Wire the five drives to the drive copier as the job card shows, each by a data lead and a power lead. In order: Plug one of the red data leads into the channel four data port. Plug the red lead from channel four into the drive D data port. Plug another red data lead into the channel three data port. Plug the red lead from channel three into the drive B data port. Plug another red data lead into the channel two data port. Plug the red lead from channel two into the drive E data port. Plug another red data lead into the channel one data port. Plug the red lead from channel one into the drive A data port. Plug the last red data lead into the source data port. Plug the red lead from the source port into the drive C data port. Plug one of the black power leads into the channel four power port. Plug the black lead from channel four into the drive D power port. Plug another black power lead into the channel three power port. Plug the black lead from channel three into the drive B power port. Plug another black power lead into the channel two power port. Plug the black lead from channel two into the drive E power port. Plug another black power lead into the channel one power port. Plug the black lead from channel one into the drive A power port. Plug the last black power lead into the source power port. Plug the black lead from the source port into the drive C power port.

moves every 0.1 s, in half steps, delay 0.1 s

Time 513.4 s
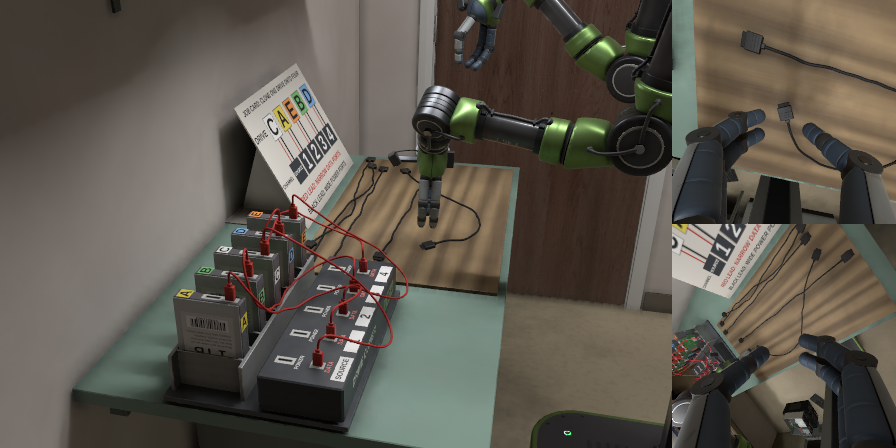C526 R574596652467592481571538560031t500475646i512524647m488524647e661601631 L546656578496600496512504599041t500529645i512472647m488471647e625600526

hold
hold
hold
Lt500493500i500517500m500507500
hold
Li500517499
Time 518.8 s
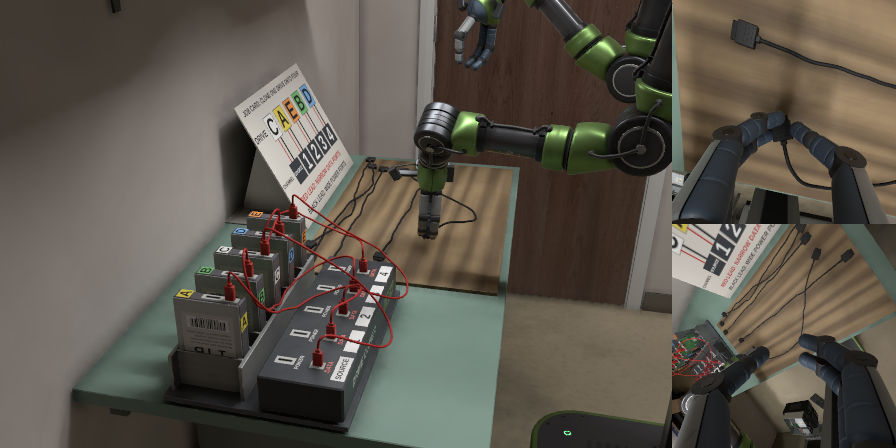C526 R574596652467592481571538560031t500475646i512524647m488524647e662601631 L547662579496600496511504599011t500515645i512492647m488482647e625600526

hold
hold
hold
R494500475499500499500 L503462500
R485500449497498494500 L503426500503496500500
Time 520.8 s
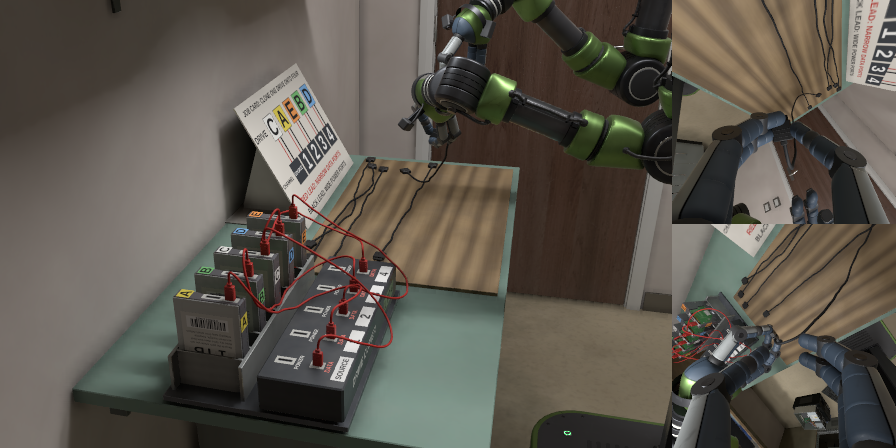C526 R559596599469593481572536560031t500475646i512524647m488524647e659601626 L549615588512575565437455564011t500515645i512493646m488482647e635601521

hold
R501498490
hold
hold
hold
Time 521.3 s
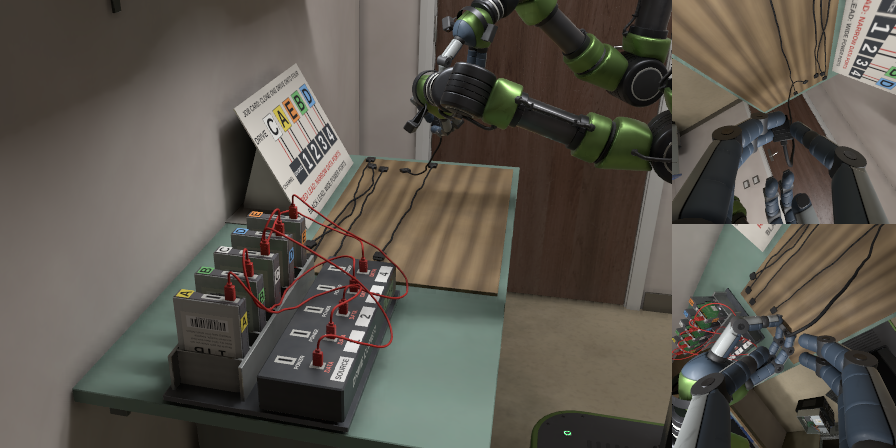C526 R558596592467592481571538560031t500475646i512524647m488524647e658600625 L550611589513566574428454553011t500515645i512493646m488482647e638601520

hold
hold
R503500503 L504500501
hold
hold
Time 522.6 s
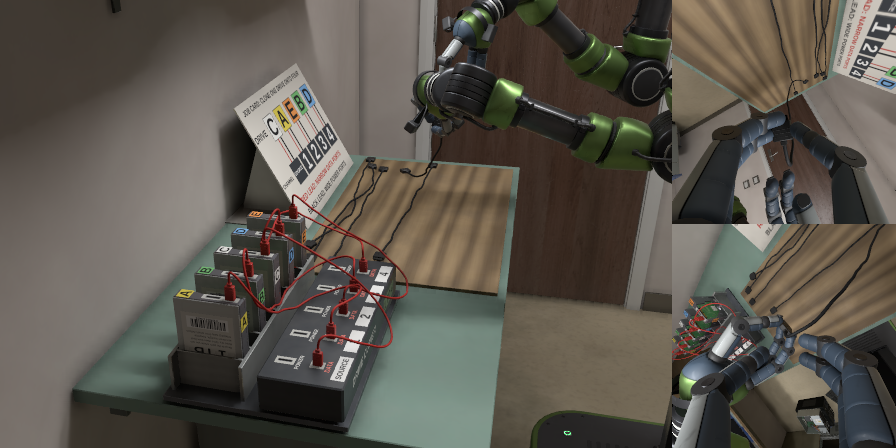C526 R558596592467592481571538560031t500475646i512524647m488524647e659600625 L550611589513566574428454553011t500515645i512493646m488482647e638601520

hold
hold
hold
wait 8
R497520497
R491542494
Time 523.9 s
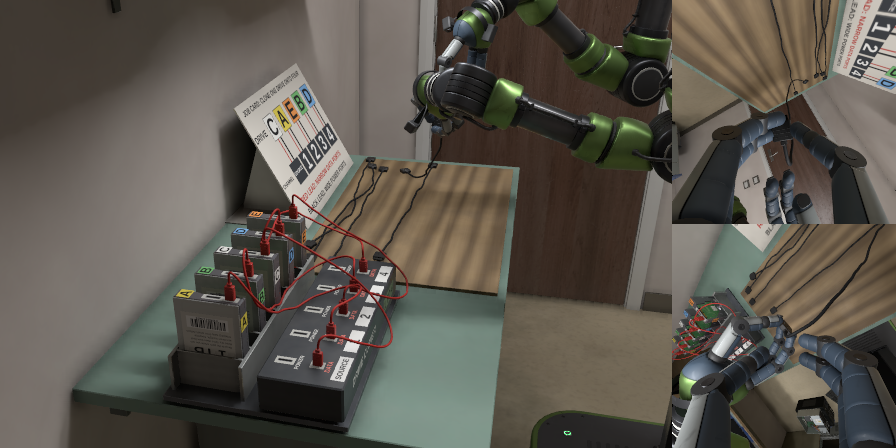C526 R558596592467592481571538560031t500475646i512524647m488524647e659600625 L550611589513566574428454553011t500515645i512493646m488482647e638601520

R486560492
R484564490
R486556492
R489544494
R494528497
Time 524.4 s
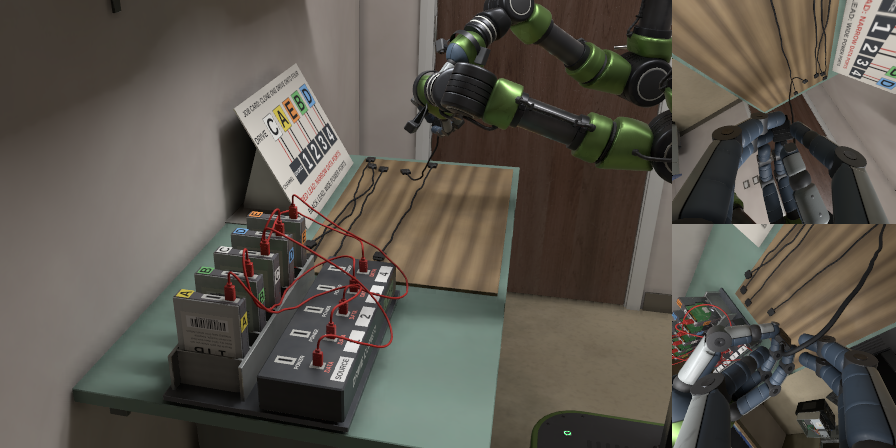C526 R554607591467592481571538560031t500475646i512524646m488524647e661601625 L550611589513566574428454553011t500515645i512493646m488482647e638601520

R497516500
R500508500
hold
hold
hold
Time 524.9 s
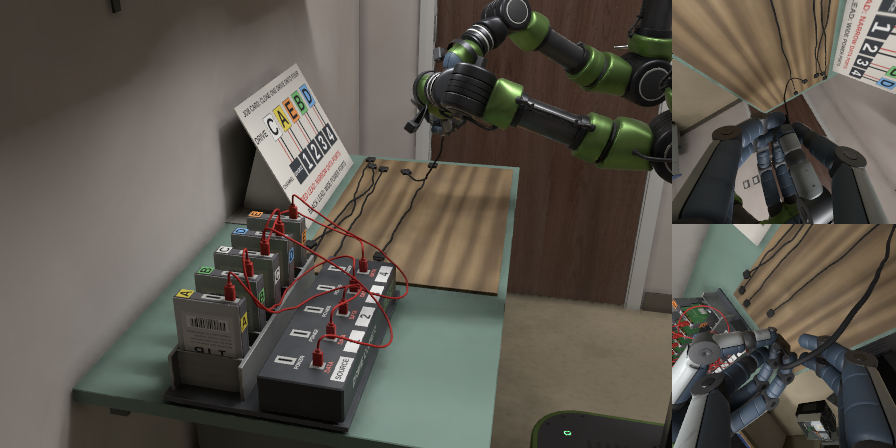C526 R554610590467592481571538560031t500475646i512524646m488524647e662601625 L550611589513566574429454553011t500515645i512493646m488482647e638601520

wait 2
Rt500510500i500491500
Rt500529493i500475491
Rt500528492i500473489
Rt500520492i500477488
Rt500526485i500476485
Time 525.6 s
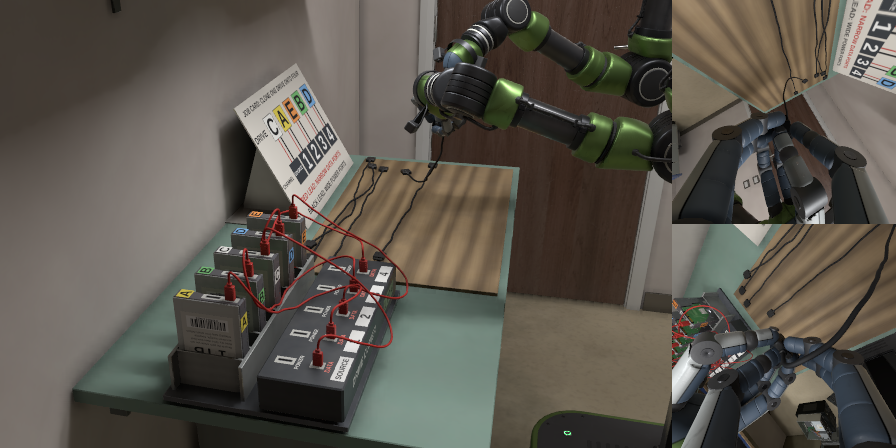C526 R553610590467592481570538560006t500492644i512508642m488524647e662601625 L550611589513566574429454553011t500515645i512493646m488482647e638601520

Rt500531481
Lt500501500i500499501m500502499
Rt500528482i500474484 Lm500504498
Rt500524484i500471483 Lt500503500m500506497
Ri500470482 Lt500501500m500507497
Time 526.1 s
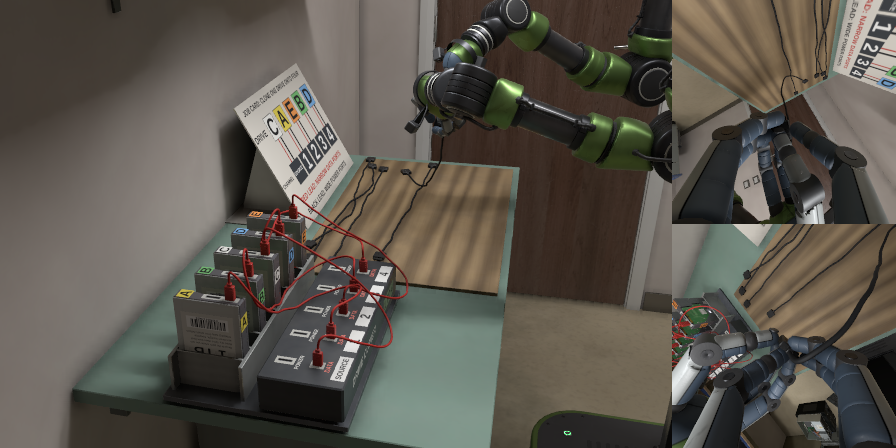C526 R553610591466592481571538560002t500498642i512512643m488524647e662601625 L550611589513566574429454553012t500516645i512492647m488482647e638601520

Lm500504499
Lt500499500m500502500
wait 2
Lm500502499
L501498499t500507500i500486499m500497499
L500498497t500516500i500478499m500487499
L498498490t500523500i500472500m500476499
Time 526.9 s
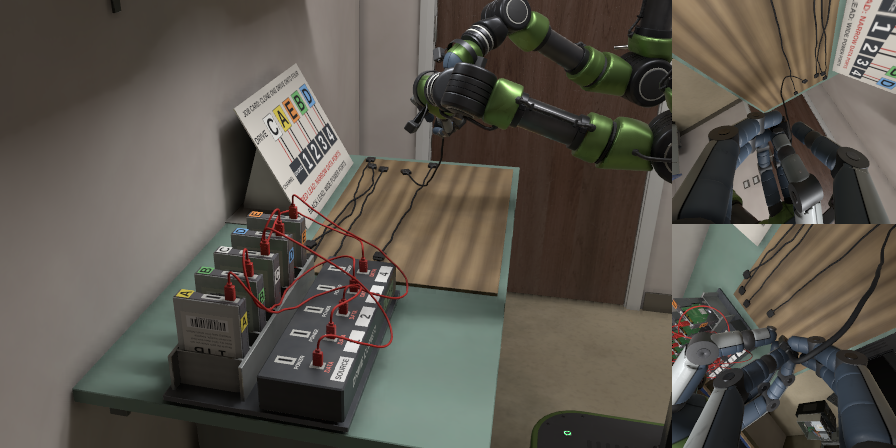C526 R553610590467592481571538560002t500498642i512512643m488524647e662601625 L550611589513566574428454553020t500520645i512485647m488479647e638601520

L496500482t500521500i500476500m500477499
L491502475m500487500
L490502470m500496500
L488502469
L488502469m500501500
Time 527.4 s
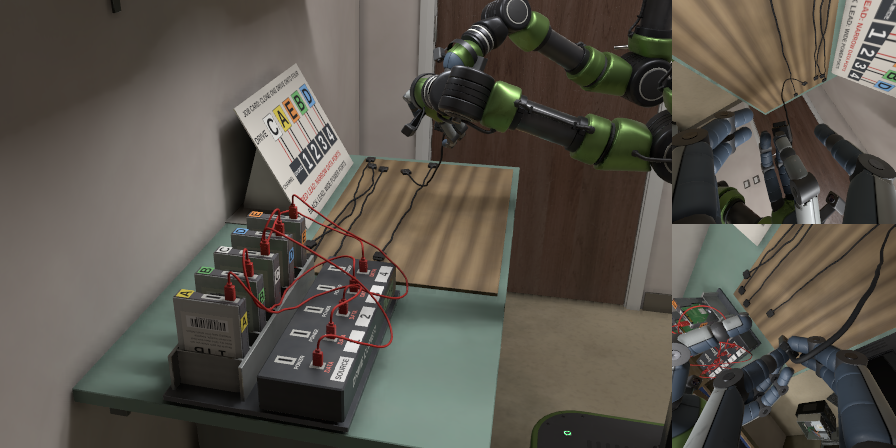C526 R554610590467592481571538560002t500498642i512512643m488524647e662601625 L548611585513566574428454553069t500543646i512458646m488457646e637601520

L488502469
L488502469
L491502475
hold
L498500493
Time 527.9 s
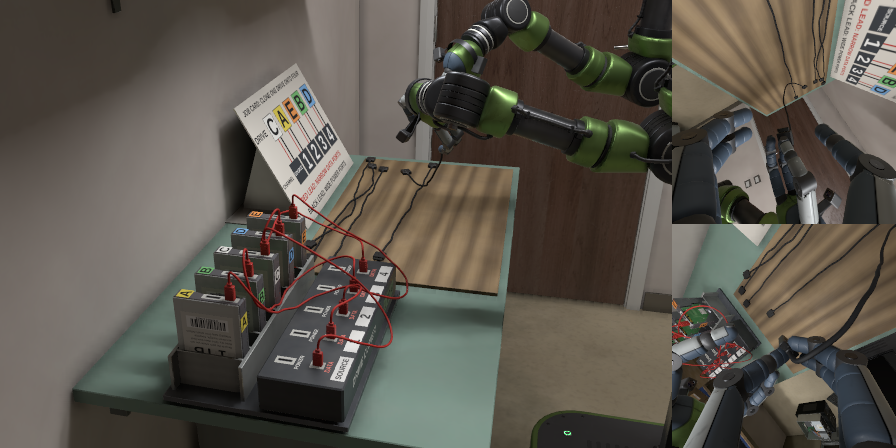C526 R554610590467592481571538560002t500498642i512512643m488524647e662601625 L545612579513565574429454553069t500543645i512458646m488457646e635601520

hold
hold
hold
R467502502507502490500 L502482472486506517500t500492500i500509500m500509500
R431506505514504480500 L502466441474514533500t500488500i500512500m500512500
R398506507522506471500 L502452415462520547500t500488500i500512500m500512500
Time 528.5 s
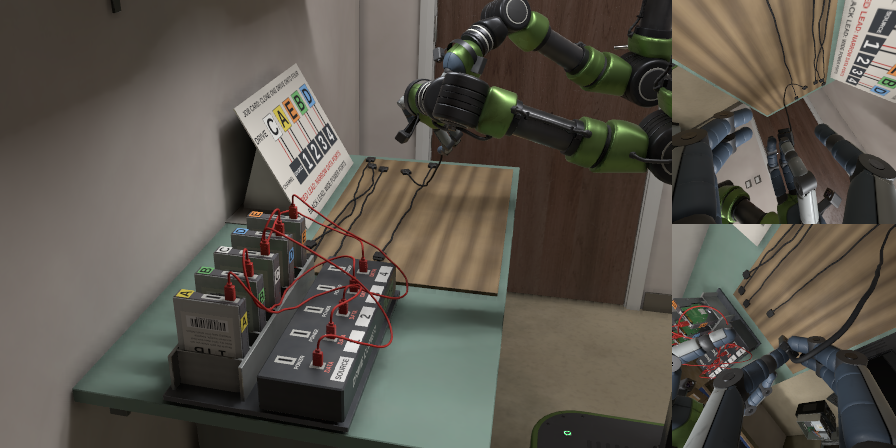C526 R553610591468593482571537560002t500498642i512512643m488524647e661601625 L545612577513567573430454554066t500542646i512459646m488459646e635601520

R388504509525508466500 L502448404457522550500t500488500i500512500m500512500
R387500510526510464500 L503444400454522550500t500495499i500504500m500504500
R391496511529510464500 L504442398451522550500t500481494i500514496m500514496
R401492513529512467500 L507444401453520546500t500497500i500502500m500502500
R415490512526510473500 L507450412457518542500t500485495i500512497m500512497
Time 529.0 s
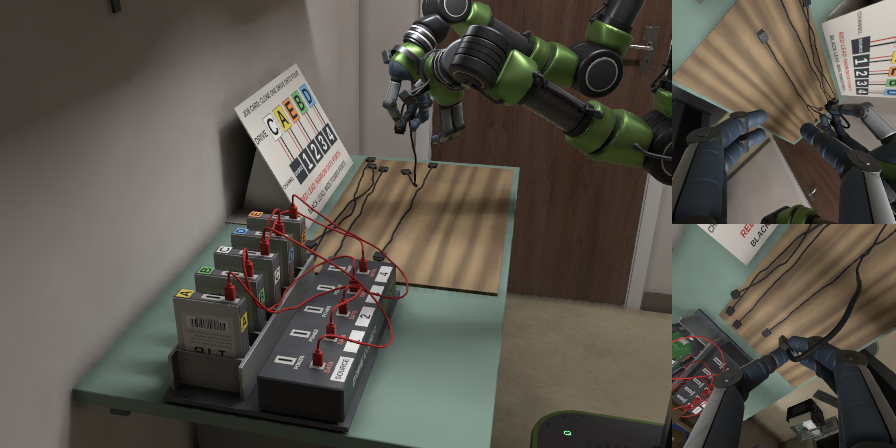C526 R529612593492600501580506559002t500498642i512512643m488524647e623589618 L544601556492588548458454578025t500520643i512478645m488478645e632601520

R444490509518508481500 L506464439468512527500t500506503i500497502m500498502
L504480467
Lt500509503m500495502
hold
L504498501
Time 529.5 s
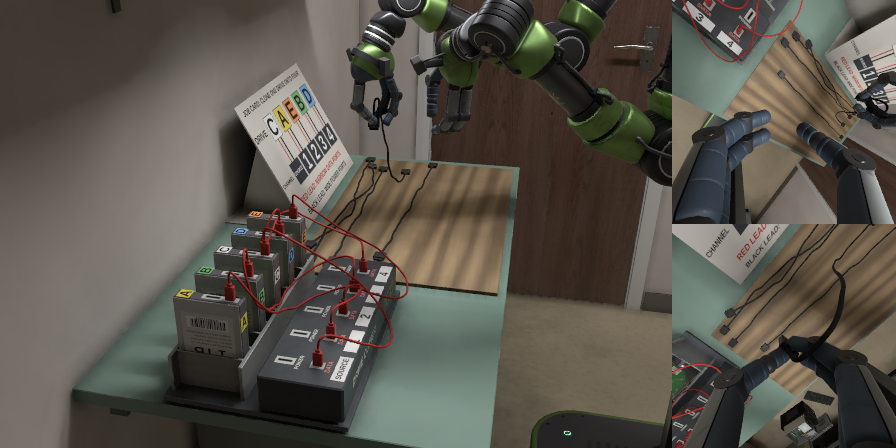C526 R520611595503599511583491556002t500498642i512512643m488524647e613582615 L545596546481592533470462588030t500524645i512477647m488477647e631601519

hold
hold
hold
hold
hold
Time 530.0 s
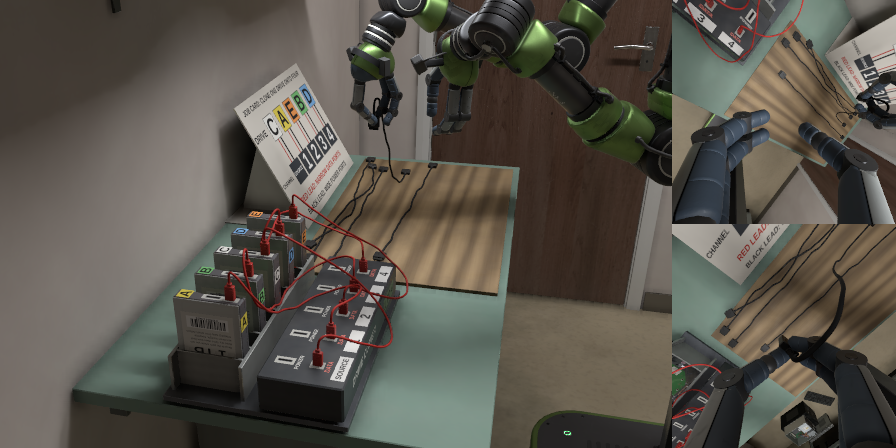C526 R520611595503599511583491556002t500498642i512512643m488524647e613582615 L545596546481593533470463588031t500525645i512476647m488477647e631601519

B500506500
B500517500
B500529499
B500539500
B500547500
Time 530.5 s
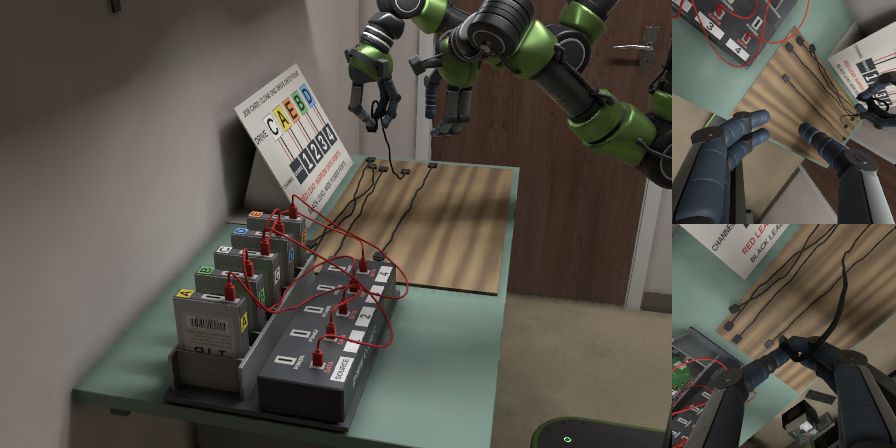C526 R518611588503599510583492556002t500498642i512512643m488524647e611582609 L543595539481593532470463588032t500525645i512476647m488477647e629601513

B501553500
B501557499
B500558500
B500556500
B500552500
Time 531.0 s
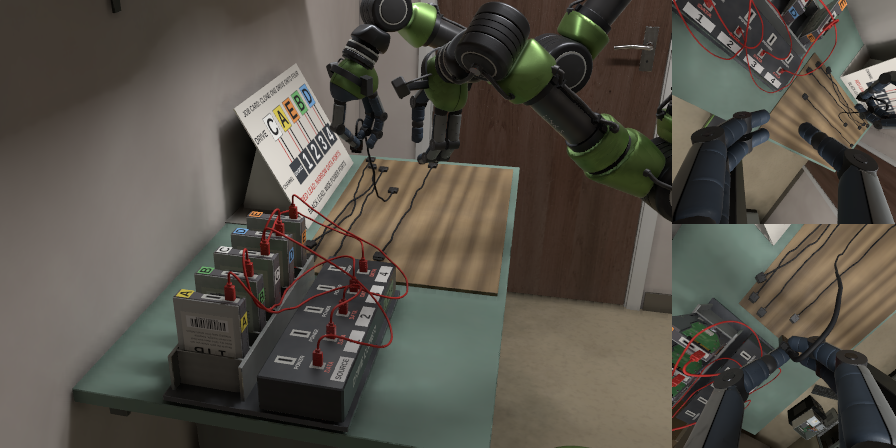C526 R509611558503599511583491556002t500498642i512512643m488524647e604582582 L534596509481593533470463588032t500525645i512476647m488477647e621601486

B501545499
B500536500
B500526500
B500514500
hold
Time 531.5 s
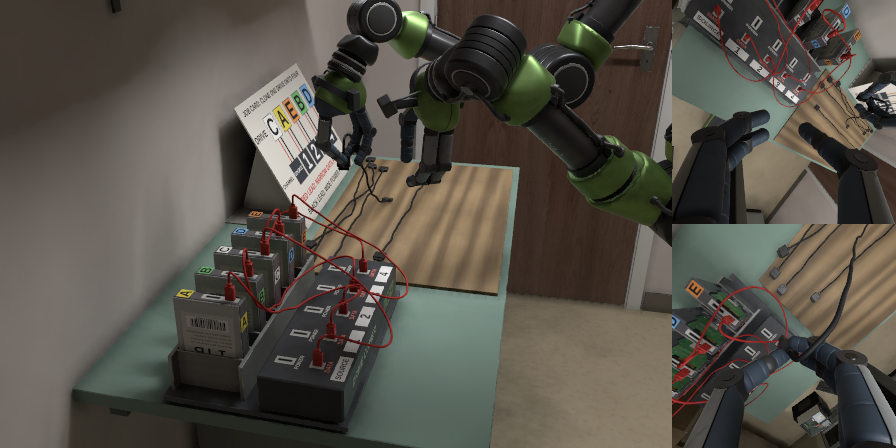C526 R504611539503599511583491556002t500498642i512512643m488524647e598582561 L529596490482592533470462588032t500525645i512476647m488477647e615601465

hold
hold
hold
hold
hold
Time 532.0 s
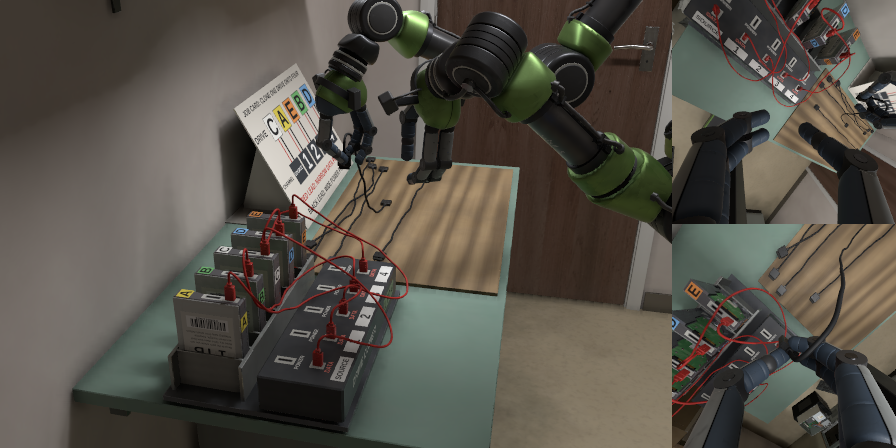C526 R504611540503599511583491556002t500498642i512512643m488524647e597582560 L529596491481593533470463588032t500525645i512476647m488477647e615601464

hold
hold
hold
hold
hold
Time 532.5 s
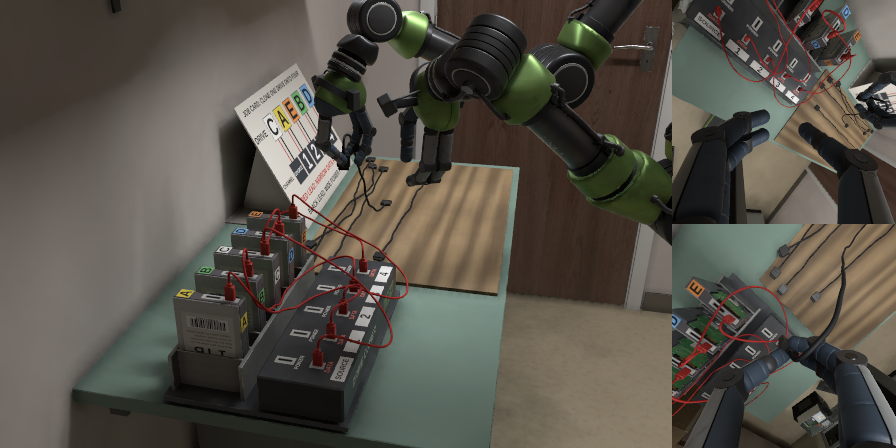C526 R504611540503599511583491556002t500498642i512512643m488524647e597582560 L529596491481593533470463588032t500525645i512476647m488477647e615601464

hold
hold
hold
hold
hold
hold
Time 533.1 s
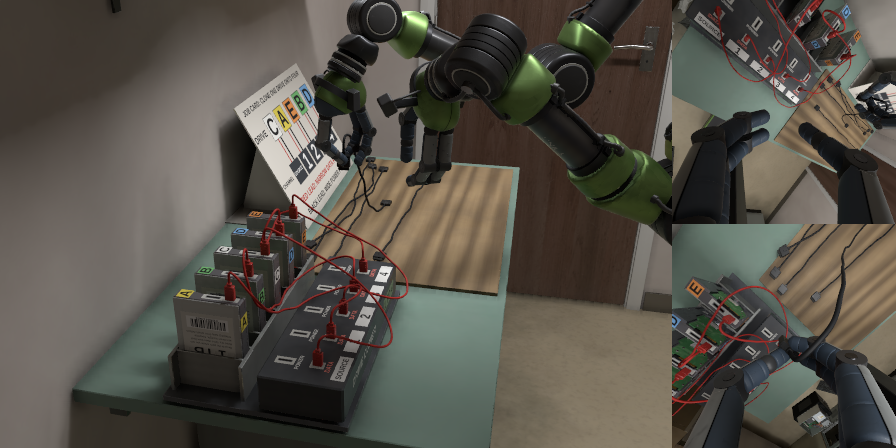C526 R504611539503599511583491556002t500498642i512512643m488524647e597582560 L529596490481593533470463588032t500525645i512476647m488477647e615601464

R502478472497496492500
R502464443494492483500
R492490431493494476500
R486536439494496475500
R481584462496502482500
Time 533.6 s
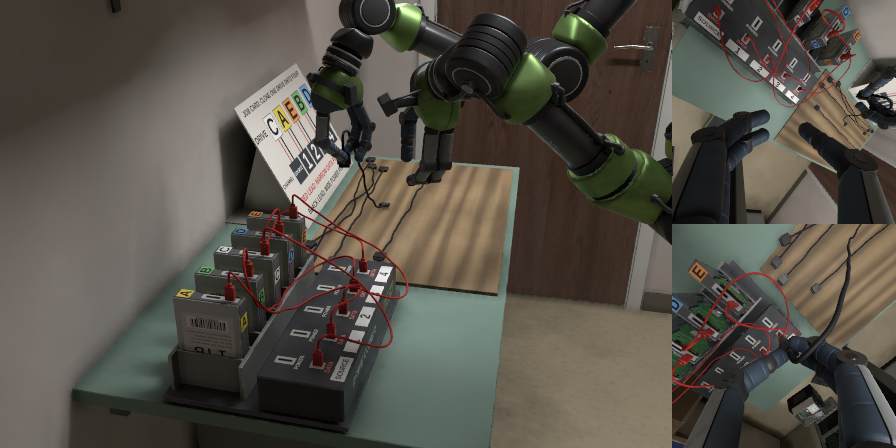C526 R504608533510599509580487558002t500498642i512512643m488524647e592578557 L529596491481593533470463588032t500525645i512476647m488477647e615601464

R480612483497504489500
R484628496497506494500
R490630502
R499626504
R503616503
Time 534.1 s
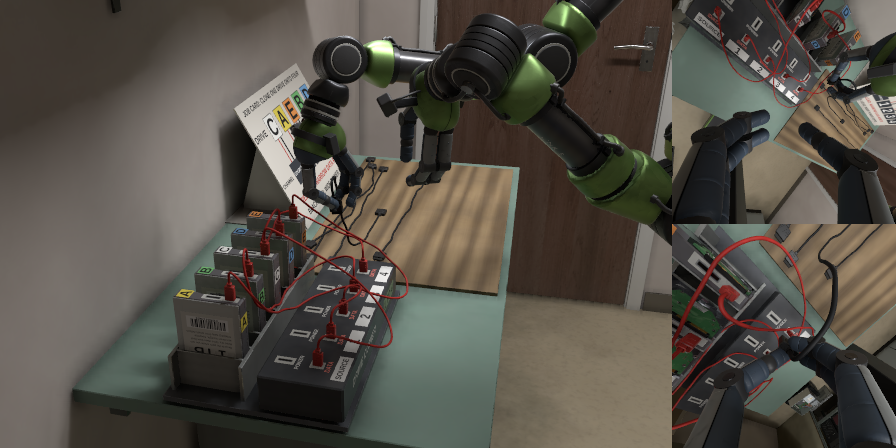C526 R500629528520598507580480557002t500498642i512512643m488524647e587573555 L529596490481593533470463588032t500525645i512476647m488477647e615601464

R503598503
R503578503
R503548503
hold
hold
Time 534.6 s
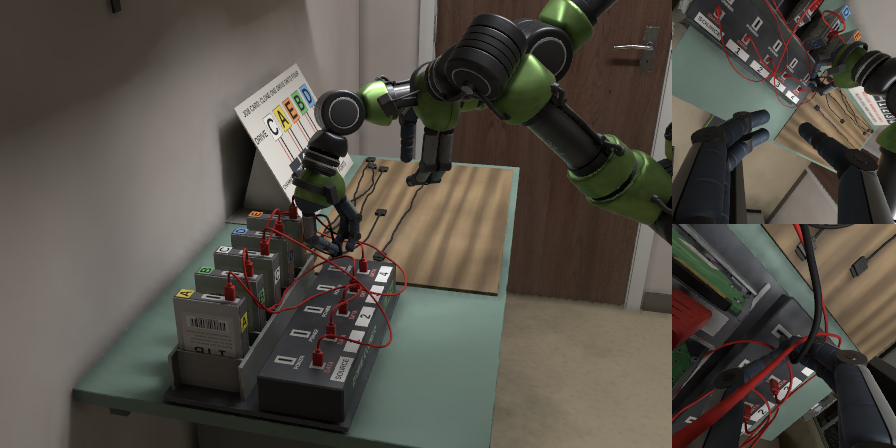C526 R500648528520598506580480557002t500498642i512512643m488524647e585570554 L529596490481593533470463588032t500525645i512476647m488477647e615601464

hold
hold
hold
hold
hold
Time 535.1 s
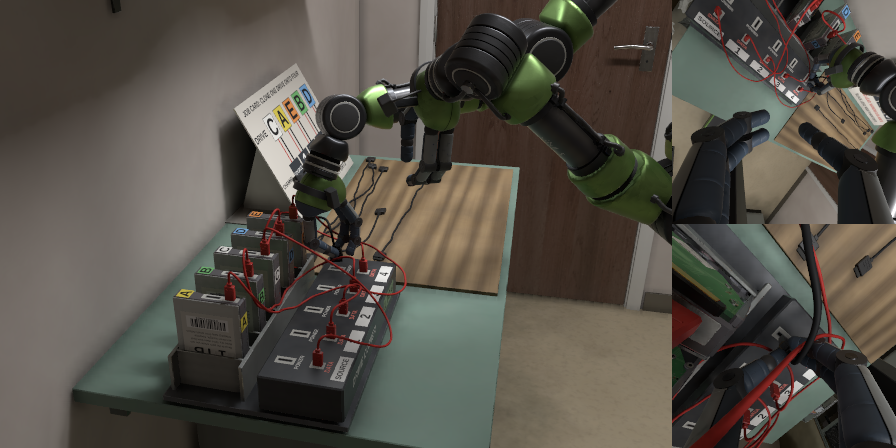C526 R500649528519598506580481557002t500498642i512512643m488524647e585571554 L529596490481593533470463588032t500525645i512476647m488477647e615601464

hold
R503502500
R503506500
R501510499
R501510499
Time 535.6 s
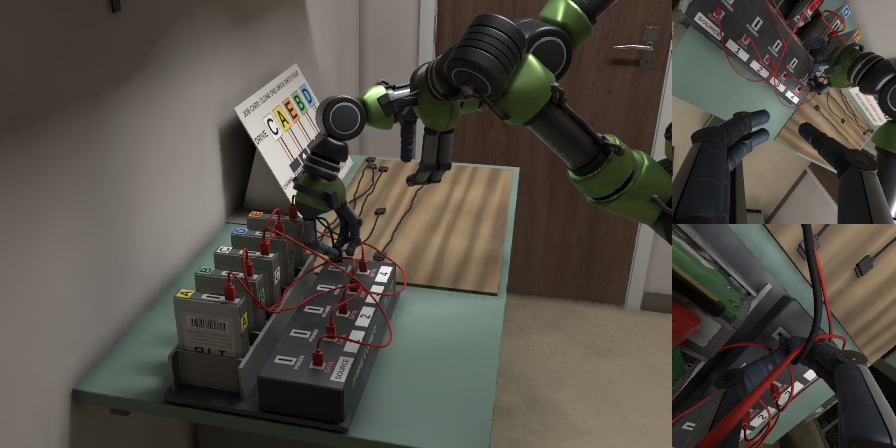C526 R500650528519598506580480557002t500499642i512512643m488524647e585570554 L529596490481593533470463588032t500525645i512476647m488477647e615601464

R501510499
R503508500
R504506501
hold
hold
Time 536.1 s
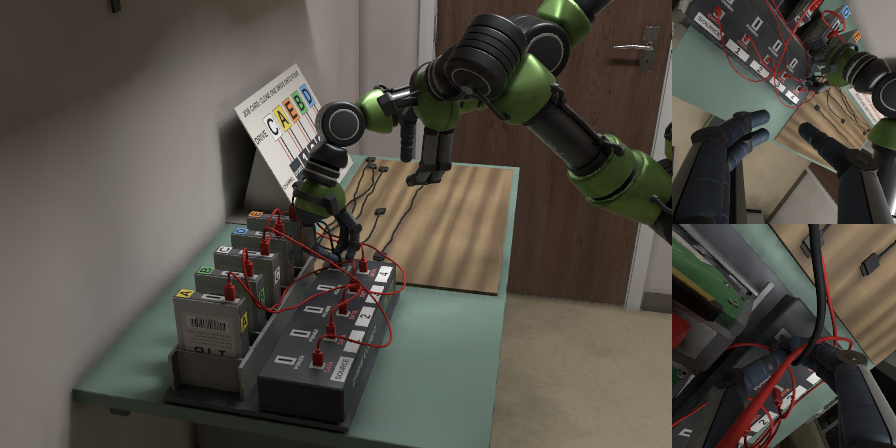C526 R499652527519598506580480557002t500499642i512513643m488524647e583569554 L529596490481593533470463588032t500525645i512476647m488477647e615601464

hold
hold
R503500503
R503502503
hold
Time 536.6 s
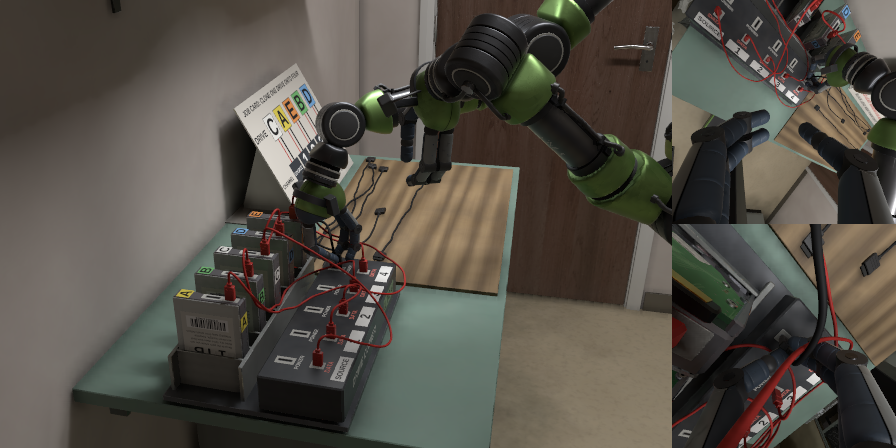C526 R500652528519598506580480557002t500499642i512513643m488524647e583569554 L529596490481593533470463588032t500525645i512476647m488477647e615601464

hold
hold
R504502501
hold
hold
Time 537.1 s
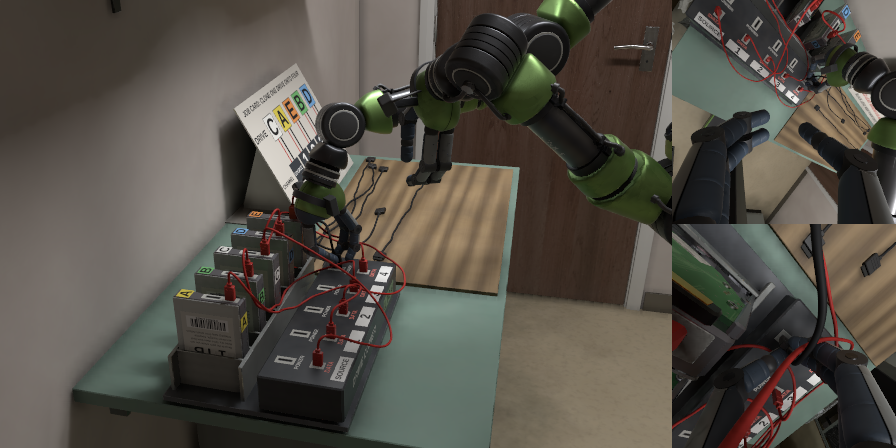C526 R499653528519598506580481557002t500499642i512513643m488524647e583568554 L529596490481593533470463588032t500525645i512476647m488477647e615601464

hold
R501500501
R500500503
hold
R499500504
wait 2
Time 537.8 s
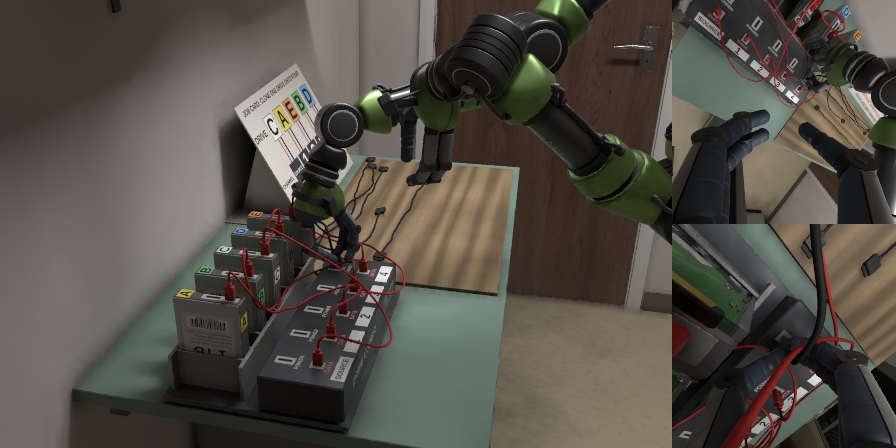C526 R499653528520598506580480557002t500499642i512513643m488524647e582567554 L529596490481593533470463588032t500525645i512476647m488477647e615601464

R500502503
R500504503
R501506501500500503500
R506508500502500510500
R511512500504500518500
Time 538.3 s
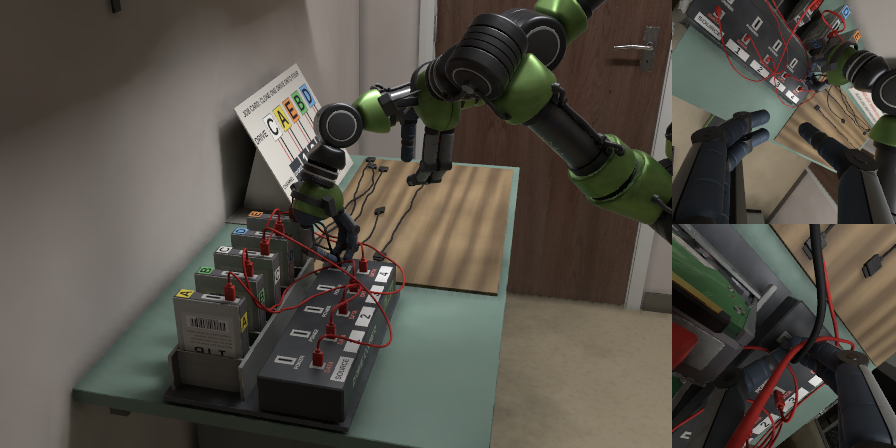C526 R499653528519598506580480557002t500500642i512514643m488524647e581566553 L529596490481593533470463588032t500525645i512476647m488477647e615601464

R514514500507500530500
R517516500509500534500
R517518500507500527500
R513520501
R509524503
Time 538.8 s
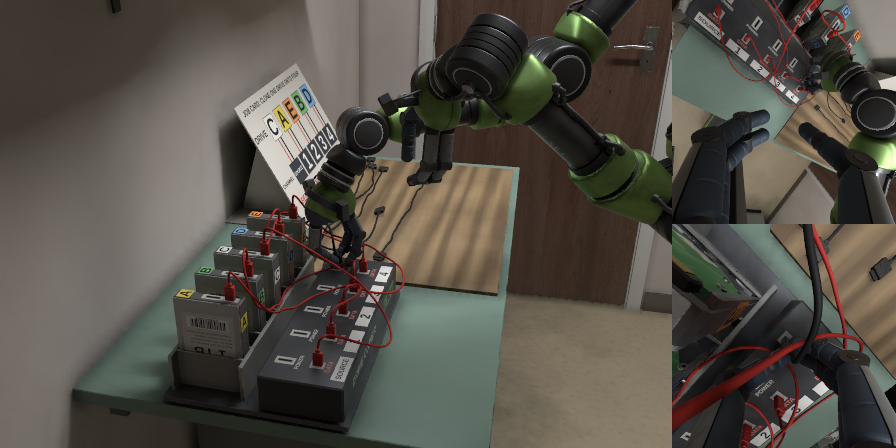C526 R500654527502599511583492556001t500501641i512514643m488524647e594579554 L529596490481593533470463588032t500525645i512476647m488477647e615601464

R507526501
R507528501499498496500
R509528503497498492500
R509526503494500486500
R509526503494500483500
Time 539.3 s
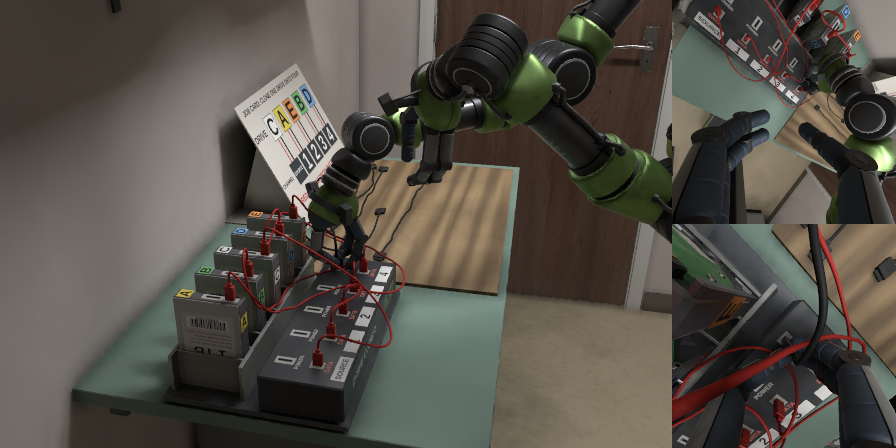C526 R500655527502599511582492556001t500501640i512515642m488524646e593578554 L529596490481593533470463588032t500525645i512476647m488477647e615601464

R509526503496500485500
hold
hold
hold
R513522504
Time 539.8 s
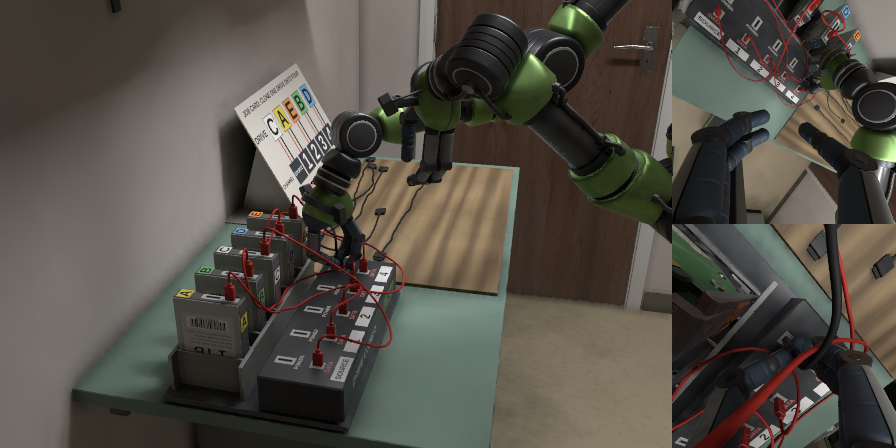C526 R500655527508599510582488556000t500503639i512516643m488524647e589574554 L529596490481593533470463588032t500525645i512476647m488477647e614601464

hold
hold
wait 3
L499500501
hold
hold
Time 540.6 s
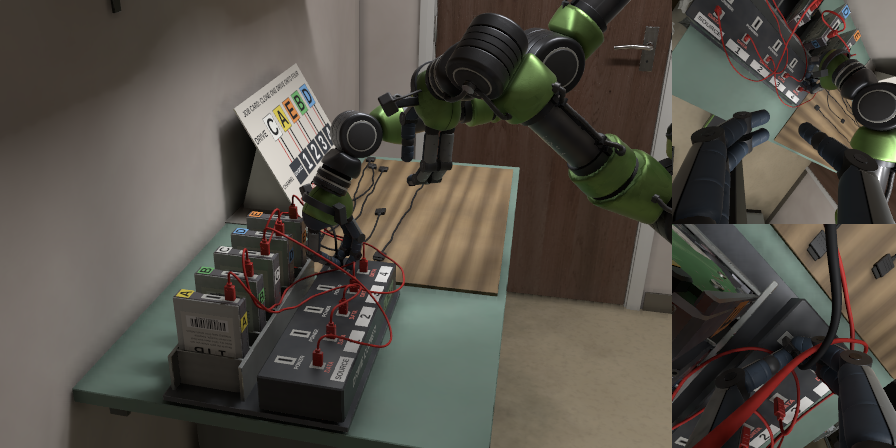C526 R500655527508599510582488556000t500502639i512516643m488524647e589575554 L529596490481593533470463588032t500525645i512476647m488477647e615601464

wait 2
R513514504
R513506504
R513498504
R511492503
R511492503
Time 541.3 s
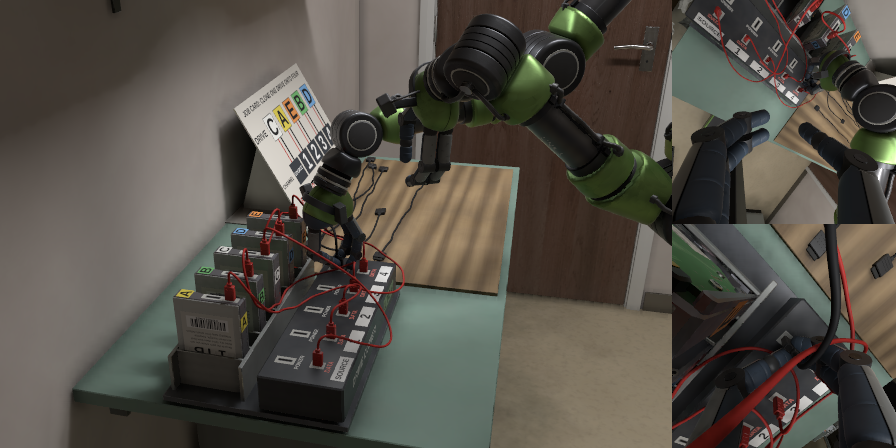C526 R500655527509599509581487557001t500502640i512515643m488524647e591576554 L528596490482593533470463588032t500525645i512476647m488477647e614601464

hold
Rt500521485i500468482
hold
hold
hold
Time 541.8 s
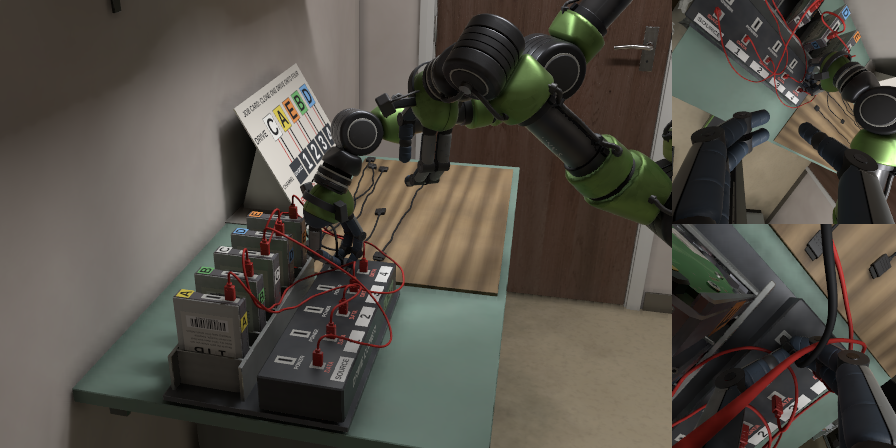C526 R500654527509599509581487557001t500501641i512514643m488523647e592577554 L528596490482593533470463588032t500525645i512476647m488477647e615601464

hold
L506498503
L509498503
hold
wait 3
R507498501t500484503i500510504m500499500
